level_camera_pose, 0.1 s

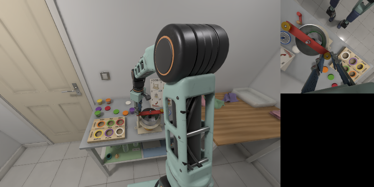R -14 498 468, -1 100 0, -50 -1 -86, 28. Base. Camera 1557, 0 59 81, 100 0 0
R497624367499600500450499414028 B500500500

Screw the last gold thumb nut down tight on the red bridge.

R497624367500600500441500419025
